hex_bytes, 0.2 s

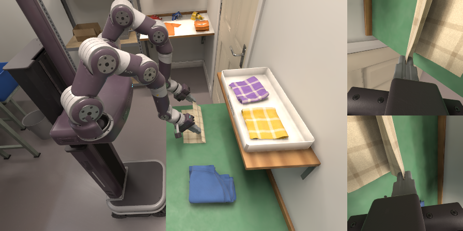R 73 800 627, 71 71 1, 71 -71 1, 2. L 65 800 862, 71 71 2, -71 71 -2, 2. Base. Camera 1653, -5 73 68, 100 7 0

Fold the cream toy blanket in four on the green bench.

8087B085380C7FE7FFFC57FD85D8537E77F680CFFF800800800
